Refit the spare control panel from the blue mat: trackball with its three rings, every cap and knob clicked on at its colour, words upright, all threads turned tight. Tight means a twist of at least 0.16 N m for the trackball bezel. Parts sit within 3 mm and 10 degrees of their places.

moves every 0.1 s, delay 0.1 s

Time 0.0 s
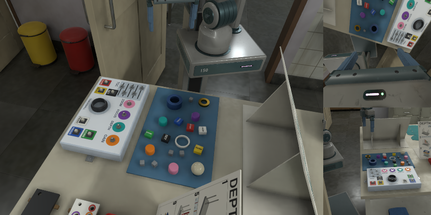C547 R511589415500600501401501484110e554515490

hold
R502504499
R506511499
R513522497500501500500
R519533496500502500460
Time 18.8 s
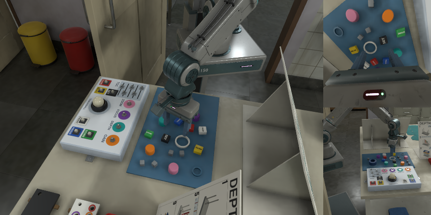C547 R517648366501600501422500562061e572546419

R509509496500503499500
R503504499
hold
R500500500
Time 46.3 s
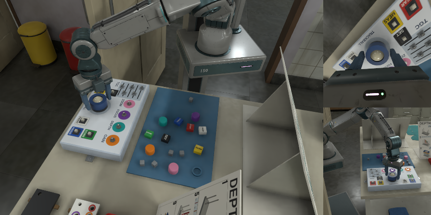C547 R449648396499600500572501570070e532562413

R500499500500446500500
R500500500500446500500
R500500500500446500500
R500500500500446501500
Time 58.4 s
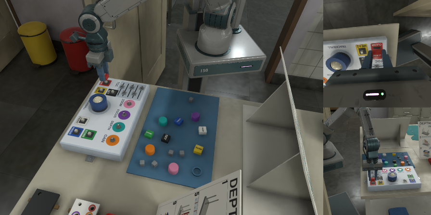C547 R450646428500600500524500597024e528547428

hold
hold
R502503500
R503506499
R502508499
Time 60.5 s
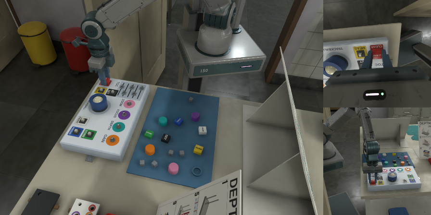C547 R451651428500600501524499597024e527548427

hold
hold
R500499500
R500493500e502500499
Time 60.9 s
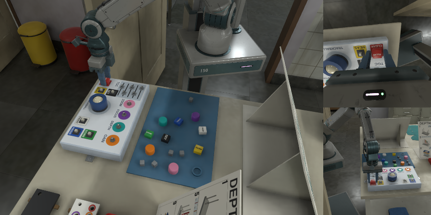C547 R451651428500600501524499597034e527548427

R502486498
R513482488
R526482477499501500503
R537487469500502500500
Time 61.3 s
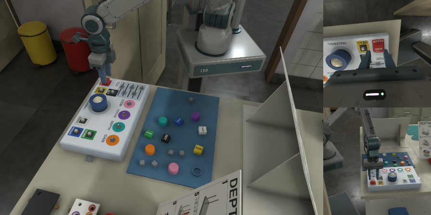C547 R454645425500600500524500597034e530546427

R541493465500503500500
R543498462500503499500
R543499462500503499500e536498492
R543500462500502500500
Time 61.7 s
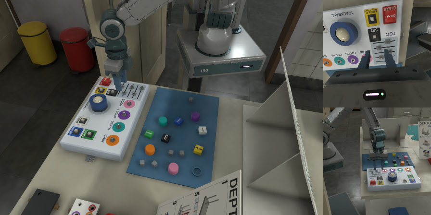C547 R471643410501600500528500596037e544542425

R544502462500502500500
R544502462500503500500
R543503463500503499500
R543504462500502500500
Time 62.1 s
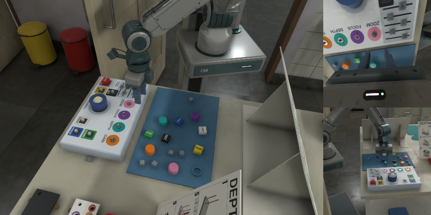C547 R488643395500600500532500595037e559542423

R543504463500502500500
R544505462499503500500
R544505462499503499500e528511492
R543507463500503499500
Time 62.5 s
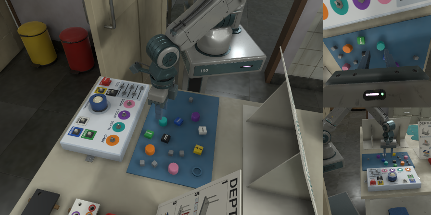C547 R506645379500600500535500593037e570544421

R543507463500502500500
R543508463500502500500
R542509464500502500500
R536510469500502499500
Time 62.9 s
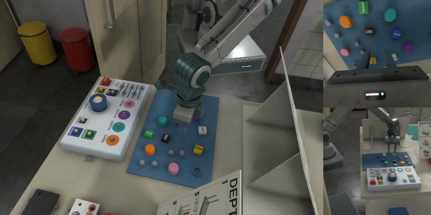C547 R523648364500600501539499592037e581550417

R527510477499502499500
R516508486
R509506492
hold
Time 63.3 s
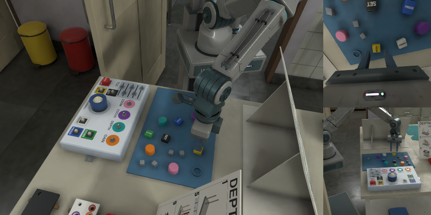C547 R533652355501600500541500591037e586555415

R500501500500500500500
hold
hold
R498507500500500501500
R496514501
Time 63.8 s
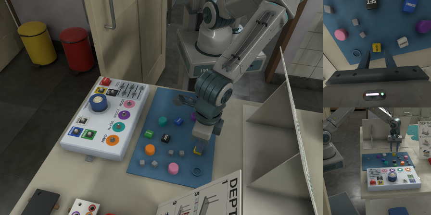C547 R534652355501600500541500591037e586556414

R496518501
R498515501
R500511500
R500507500
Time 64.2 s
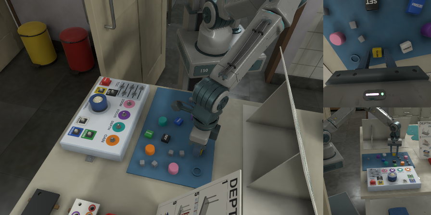C547 R532659355500600500541500591037e586558412

R500503500
hold
hold
R500500500500500500463
hold
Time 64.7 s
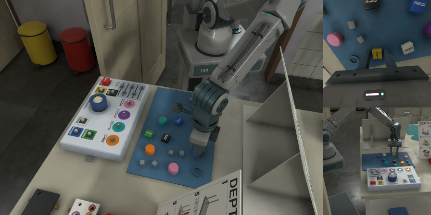C547 R533660355500600500541500591037e586559411

hold
hold
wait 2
R497494502500499500500
R493487505500497500500
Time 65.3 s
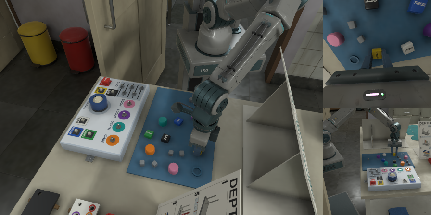C547 R532660355500600500541500591025e586559411

R482481512500493500500e493488506
R472480520501488500500
R463482526501481500500
R459485529500477500500
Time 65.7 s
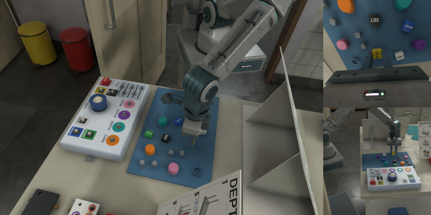C547 R524653361500600501528499596025e583555414

R457487530500475500500
R457489531501474500500
R456491531501474500500
R456493530500474500500
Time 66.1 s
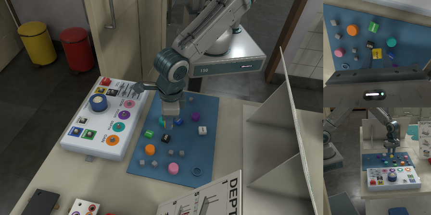C547 R507648374500600501493499600025e570547418

R456494531500475500500
R457494532500475500500
R456494531500474501500
R456496531500474501500e469497510
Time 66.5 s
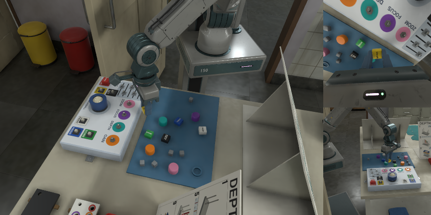C547 R489645387501600501458500591025e556542423

R456497531501474500500e469499509
R456497532501475500500e467500510
R456498531500475500500e466500512
R456499531500474500500e466502512
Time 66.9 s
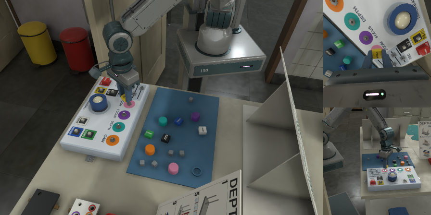C547 R471644399500600501428500569025e543541427

R456501531500474500500
R457502531500475501500
R464503526500478501500
R472504520500482500500
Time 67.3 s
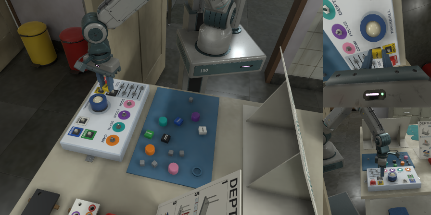C547 R454645412500600501408500539025e528542433

R483505512500488500500
R491505507500493500500
R497503502
hold
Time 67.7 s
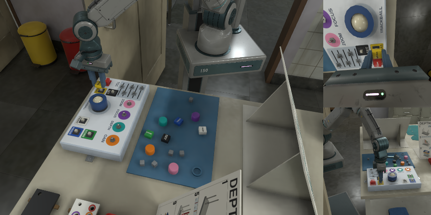C547 R447646417500600501403500524025e521544435

hold
hold
R502501500
R504502499
R503503499499500499500
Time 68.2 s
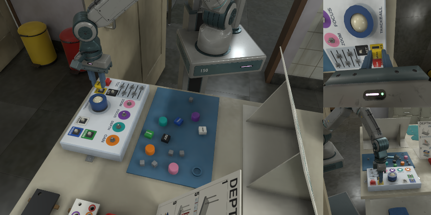C547 R447647417500600501403500524025e521544435

R501504499
R500506500
R500508500
R500508500
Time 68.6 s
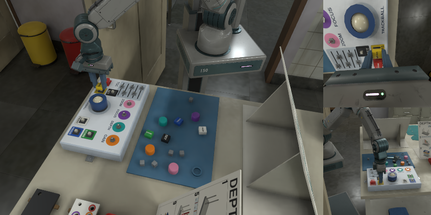C547 R448649416501600500403501525025e520545435

R500508500
R500508500
R500508500
hold
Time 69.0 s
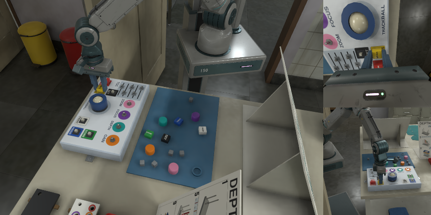C547 R448651416501600500403501524025e519546435

hold
R500503500
R500499500
hold
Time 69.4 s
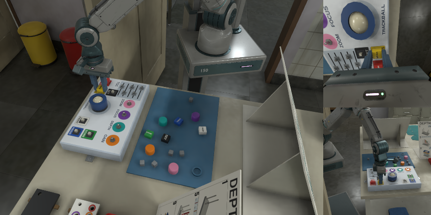C547 R448651416501600500403501524025e519546435

hold
hold
hold
R500498500
hold
hold
R500500500
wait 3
R500500500500500500510
hold
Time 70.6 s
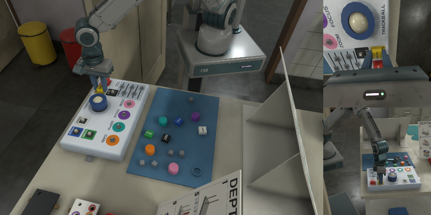C547 R448651416501600500403501524025e519546435

hold
hold
R500497500
R500489500
R504481497
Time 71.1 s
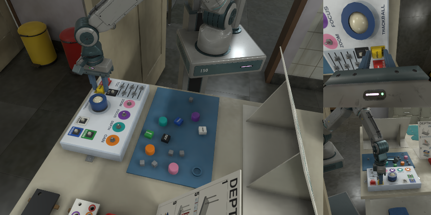C547 R448650416501600500403501524035e519546435

R514474489500501501500
R524474480500502501503
R534480472500503500500
R538489469500504499500
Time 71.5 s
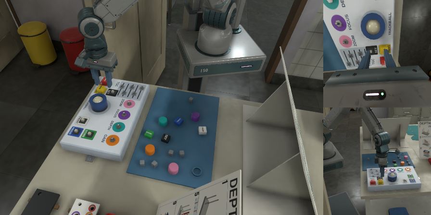C547 R455641411500600500403500526038e526541436

R541496466500504499500
R542500465500503500500
R542503465500503500500
R541505466500504500500
